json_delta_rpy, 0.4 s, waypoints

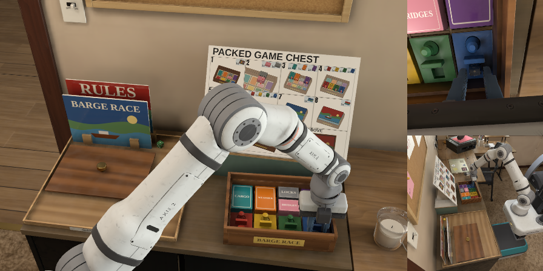R 409 -456 47, 0 -1 -100, 5 -100 1, 25. Base. Camera -395 -282 1007, 76 12 -64, 15 -99 0

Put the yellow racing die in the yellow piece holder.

{"arm": {"position": {"x": 24.4, "y": 59.2, "z": 36.8}, "rotation": {"roll": -0.4, "pitch": 0.2, "yaw": -0.5}}, "base": {"forward": 0.0, "left": 0.1, "turn_left": 0.0}}
